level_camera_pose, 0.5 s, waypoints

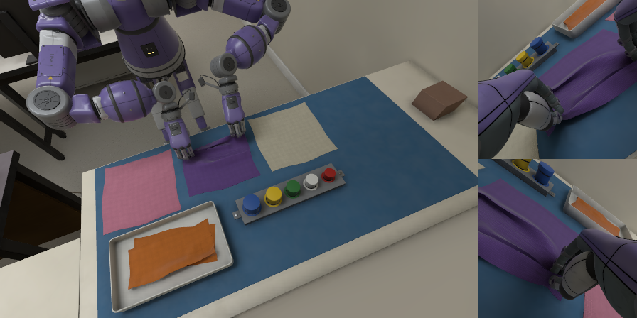R -237 659 458, 0 100 0, 26 0 -97, 0, tips 17 43 121, 21 58 124, 4 58 125, -12 55 121. L -75 634 527, 1 100 0, -25 1 97, 0, tips 14 -53 121, 21 -64 125, 4 -65 124, -12 -62 122. Base. Camera 674, -7 84 53, 100 9 0
R441665364500600500526500403000t500500500i500500500m500500500r500500500 L481659382501600500475501597000t500500500i500500500m500500500r500500500 B500500500

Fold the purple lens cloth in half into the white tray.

R441659364500600501525501403000t501516493i499489496m500493497r500499500 L481658382501600500475500597000t503492496i500508498m500500501 B501500500
